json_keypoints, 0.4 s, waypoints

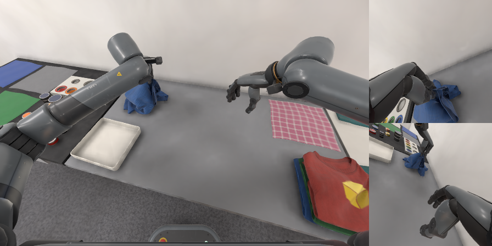R 510 -192 943, -1 0 -100, 81 58 0, 57, tips 16 10 123, 27 84 125, 6 84 125, -16 84 121. L 678 148 929, 13 -4 -99, -99 -7 -13, 0, tips 15 -38 123, 24 -51 125, 6 -53 125, -13 -48 121. Base. Head 0 50. Camera 127 0 1293, 64 0 -77, 0 -100 0
{"right": {"points": [511.2, -192.7, 1063.2, 479.0, -214.8, 943.4, 541.6, -170.1, 943.1], "thumb": [16.5, 10.2, 123.5], "index": [26.9, 83.6, 124.8], "middle": [5.6, 83.6, 124.9], "ring": [-15.9, 83.8, 120.7]}, "left": {"points": [661.6, 153.4, 1047.5, 667.8, 147.4, 927.3, 687.5, 148.7, 929.9], "thumb": [14.7, -38.5, 123.4], "index": [23.8, -51.3, 125.2], "middle": [5.6, -53.1, 124.7], "ring": [-12.6, -47.9, 121.2]}, "base": [0.0, 0.0, 0.000], "head": [0.001, 0.872]}

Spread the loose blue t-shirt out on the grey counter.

{"right": {"points": [511.1, -192.8, 1063.1, 479.0, -215.0, 943.3, 541.5, -170.2, 942.9], "thumb": [16.4, 10.0, 123.5], "index": [27.0, 83.4, 124.8], "middle": [5.6, 83.4, 124.8], "ring": [-16.0, 83.6, 120.7]}, "left": {"points": [662.0, 153.8, 1049.9, 668.1, 147.8, 929.7, 687.9, 149.1, 932.4], "thumb": [22.2, -73.9, 105.1], "index": [21.9, -28.4, 114.4], "middle": [5.6, -42.5, 119.5], "ring": [-13.1, -48.4, 121.1]}}
